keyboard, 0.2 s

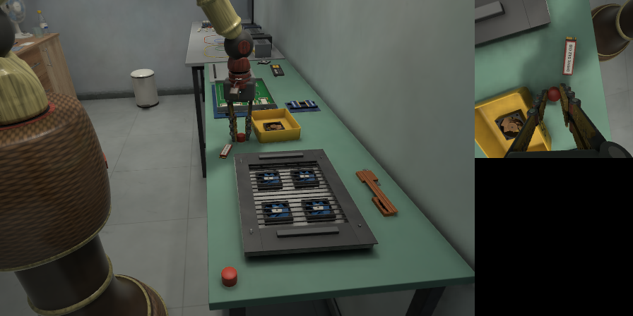R -1 469 911, 0 100 0, -99 0 15, 27. Camera 493, -1 52 85, 100 3 0

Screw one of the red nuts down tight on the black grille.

> r21 s1 q14 x4
